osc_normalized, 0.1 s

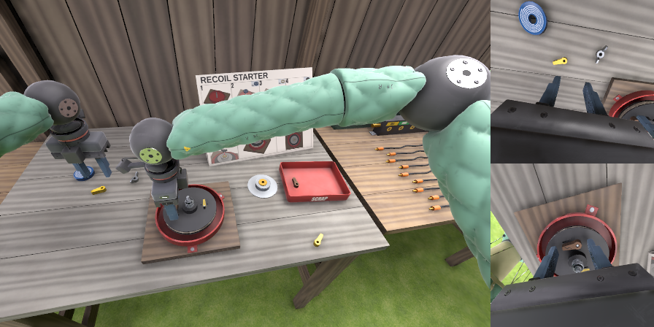R 650 254 79, 0 0 -100, 100 -1 0, 56. L 774 456 101, 0 0 -100, -9 -100 0, 44. Base. Camera 301 167 560, 69 -18 -70, -20 -98 6

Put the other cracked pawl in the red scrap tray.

[-0.001, 0.000, -0.011, 0.000, 0.000, 0.000, -0.01, 0.000, 0.000, 0.000, 0.000, 0.000, 0.000, 0.20, 0.000, 0.000, 0.000]
